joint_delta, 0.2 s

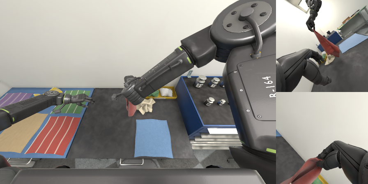R joints 119 5 -126 119 39 -70 126, 491 56 1143, 36 7 -93, 91 17 37, 0, tips 13 30 105, 22 40 105, 6 40 105, -9 36 47, -18 35 43. L joints 61 68 -92 72 163 -62 -113, 469 331 985, 9 -44 -89, -22 86 -45, 48, tips 13 -9 105, 20 -69 105, 5 -70 105, -8 -34 55, -18 -33 50. Torso joints 861. Base. Head 0 50. Camera 131 3 1527, 64 0 -77, 0 -100 0

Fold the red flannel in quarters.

R490473509461501526479500t501519492i495491496m497492495r500500500l500500500 L474460530444489434470501t500500500i500501500m500500500r500500500l500500500 T501 B500500500 E501500
